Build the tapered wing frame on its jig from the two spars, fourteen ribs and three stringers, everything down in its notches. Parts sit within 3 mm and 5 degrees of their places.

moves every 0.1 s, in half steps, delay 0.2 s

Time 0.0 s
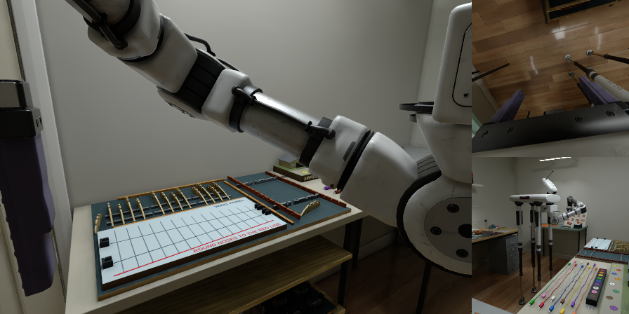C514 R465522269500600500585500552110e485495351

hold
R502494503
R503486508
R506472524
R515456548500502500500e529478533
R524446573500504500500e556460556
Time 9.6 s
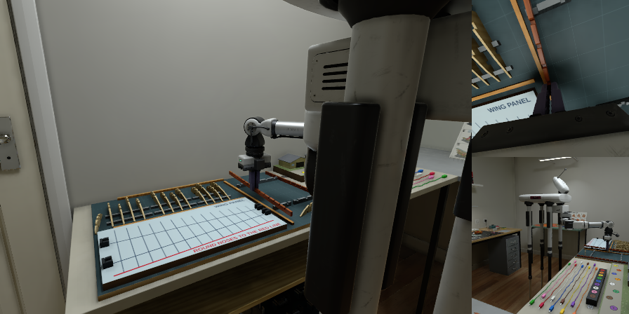C514 R514583469500600500592500540006e593526423

R422498407498572501500
R421500406498574501500
R422500403498576501500e445500526
R422500403498576501500
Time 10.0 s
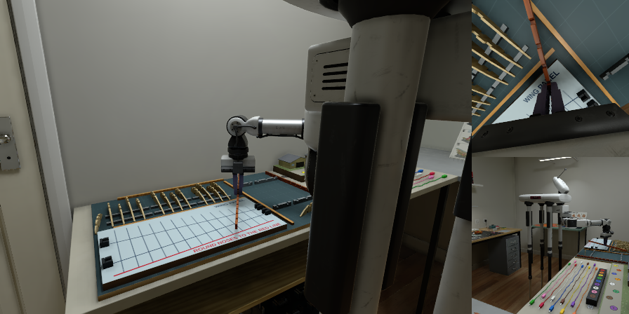C514 R499582451500600500600500492006e588524426

R421500406498574501500
R422500407498574501500
R426502410498572501500
R437502422500560500500
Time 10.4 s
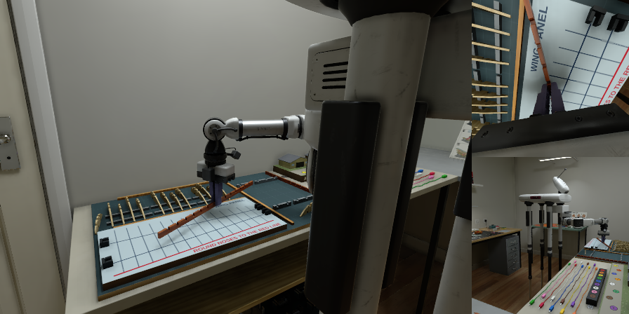C514 R482582430500600500581500441006e575523432

R452504441500546500500
R470504465498530501500
R485504484498516501500
R494502494
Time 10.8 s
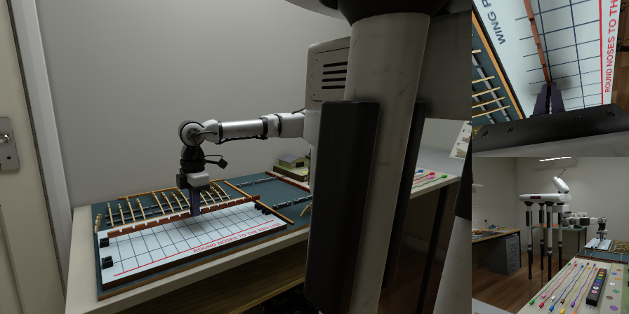C514 R470582415500600500551500414006e559521436

hold
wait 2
R501502502
R501506502
R500508500502500499500
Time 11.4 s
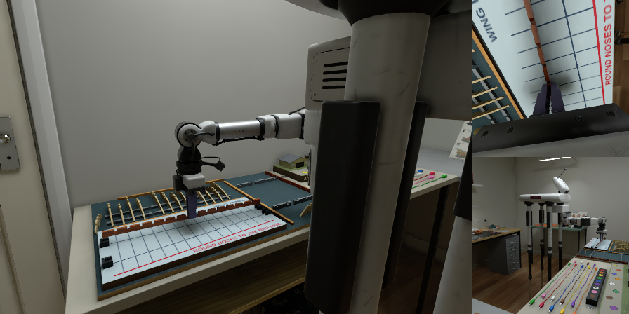C514 R468583414500600499547500412006e557521437

R500510500
R500512500
R500512500
R500512500
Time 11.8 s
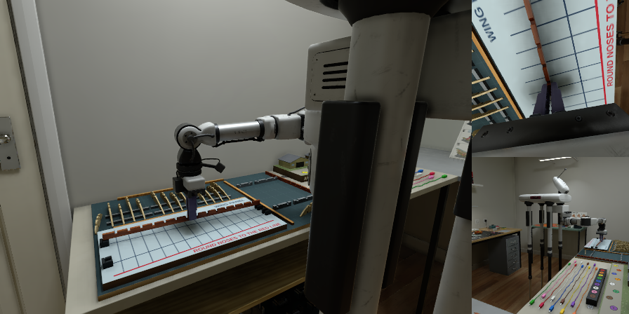C514 R469584414500600500547500412006e556521437

R500512500
R500512500
R500512500
R500510500
